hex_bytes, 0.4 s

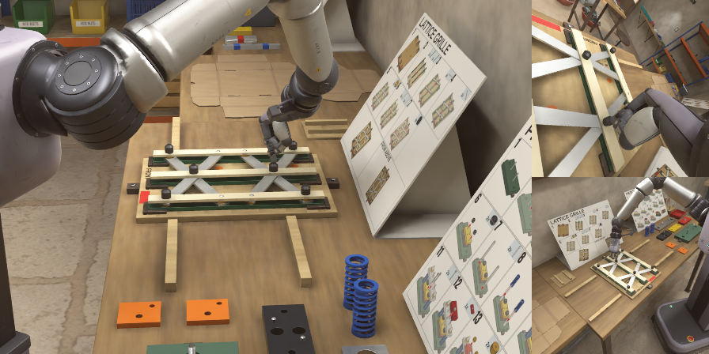R 19 569 1396, 0 100 0, -57 0 82, 0, tips 18 37 67, 15 39 104, 5 36 62, -8 33 56. Base. Camera 628, 0 40 92, 100 -1 0

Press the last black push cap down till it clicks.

5BF99A71A7F58119B3FFF80080080080A7F9806800800800800800800800800800
